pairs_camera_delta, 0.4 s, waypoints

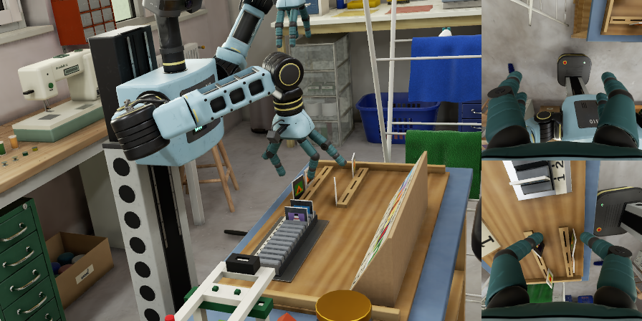R 127 15 1247, 20 88 44, -84 -8 54, 53, tips 19 -34 131, 19 35 131, -19 92 115, -19 -92 115. L 144 -332 1567, 12 93 35, -41 36 -84, 112, tips 19 66 131, 19 -66 131, -19 -66 131, -19 66 131. Base. Camera 560, -12 -93 -35

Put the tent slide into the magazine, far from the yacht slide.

R: position x=+9 y=-7 z=+58 rotation rx=+1.2 ry=+3.3 rz=+1.4 grip=-1 thumb thumb_x=+0 thumb_y=+0 thumb_z=+0 index index_x=+0 index_y=+0 index_z=+0 middle middle_x=+0 middle_y=-1 middle_z=+1 ring ring_x=+0 ring_y=+1 ring_z=+1 | L: position x=+0 y=+0 z=+0 rotation rx=-0.1 ry=+0.0 rz=+0.0 | base forward=+0 left=+0 turn_left=+0.0
